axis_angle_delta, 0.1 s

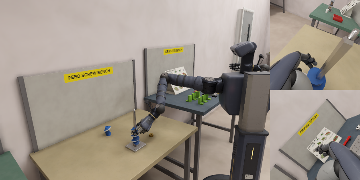R 438 -66 474, -1 100 -6, 100 1 5, 96, tips 15 -12 123, 21 106 124, 4 106 125, -13 107 122, -28 104 102. L -119 740 137, 21 75 -63, 98 -14 15, 68, tips 15 -6 124, 24 -88 125, 6 -88 126, -10 -40 66, -21 -39 59. Camera -1236 564 731, 95 14 -27, 13 -99 -4

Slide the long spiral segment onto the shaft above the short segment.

right position: 0.0 0.0 0.0
left position: 0.2 -2.5 1.2; gripper: 7.4; thumb: 0.0 0.3 0.1; index: 0.0 -0.3 0.0; middle: 0.0 -0.3 0.0; ring: 0.0 0.0 0.0; little: 0.0 0.0 0.0
